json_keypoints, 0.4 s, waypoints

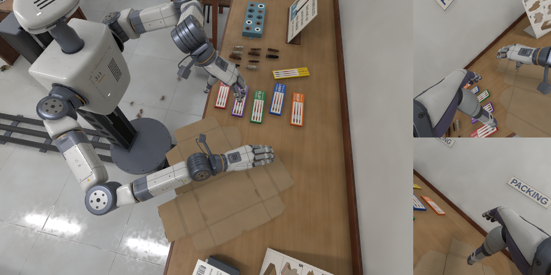R 765 -140 951, 58 34 -74, 64 37 67, 96, tips 15 -12 123, 21 106 124, 4 106 125, -13 107 122, -28 104 102. L 605 -18 1105, 0 0 -100, -100 0 0, 96, tips 15 12 123, 21 -106 124, 4 -106 125, -13 -107 122, -28 -104 102. Base. Camera 694 -437 1676, -15 40 -90, 96 29 -3
{"right": {"points": [696.0, -180.5, 1040.6, 727.9, -161.5, 912.6, 802.6, -118.3, 990.2], "thumb": [14.9, -12.1, 123.1], "index": [21.1, 105.7, 124.2], "middle": [3.9, 106.3, 125.3], "ring": [-12.5, 106.7, 121.6], "little": [-28.1, 104.4, 102.2]}, "left": {"points": [605.0, -18.0, 1225.0, 547.0, -18.0, 1105.0, 663.0, -17.9, 1105.0], "thumb": [15.1, 12.0, 123.1], "index": [21.1, -105.7, 124.2], "middle": [4.0, -106.2, 125.3], "ring": [-12.5, -106.9, 121.5], "little": [-28.1, -104.4, 102.2]}, "base": [0.0, 0.0, 0.000]}

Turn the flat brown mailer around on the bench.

{"right": {"points": [696.1, -180.8, 1040.5, 727.9, -161.8, 912.4, 802.6, -118.6, 989.9]}, "left": {"points": [604.9, -18.4, 1224.9, 546.8, -18.4, 1105.0, 662.8, -18.4, 1104.9]}, "base": [90.1, 8.6, -0.073]}
